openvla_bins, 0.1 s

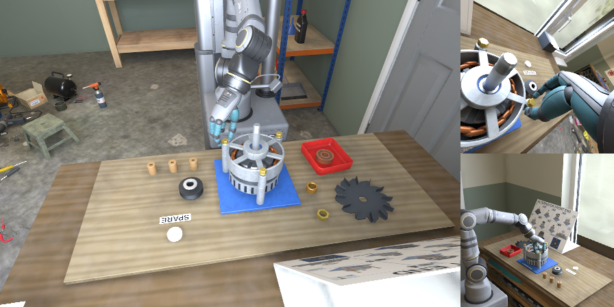R -12 -36 638, 2 74 67, -70 48 -52, 13, tips 12 22 105, 12 58 106, 5 37 62. Base. Camera 527, -1 -74 -67

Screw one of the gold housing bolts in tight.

128 128 128 128 128 128 40 128 128 128 128 128 128 128 128 128 128 128 128
